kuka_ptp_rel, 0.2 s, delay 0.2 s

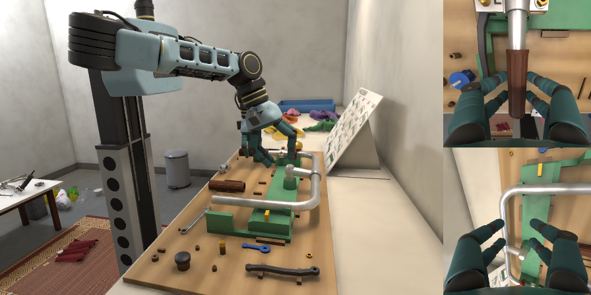R joints 79 61 -94 108 -117 66 54, 528 -262 162, 37 -1 -93, -93 2 -37, 39, tips 19 -28 131, 19 28 131, -19 28 131, -19 -28 131. L joints 75 31 -105 107 -114 72 -9, 395 72 67, 6 0 -100, -2 -100 0, 25, tips 18 21 130, 19 -21 131, -19 -20 130, -19 20 130. Torso joints 749. Base. Camera 596 -900 364, -30 92 -26, 95 30 -6

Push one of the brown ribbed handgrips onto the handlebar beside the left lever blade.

R: PTP_REL {A1 0.01, A2 0.04, A3 0.00, A4 0.08, A5 -0.02, A6 0.02, A7 0.04}
R: GRIP(39.7)
L: PTP_REL {A1 -0.04, A2 -0.55, A3 0.26, A4 -1.67, A5 0.51, A6 -0.23, A7 -1.18}
L: GRIP(10.3)
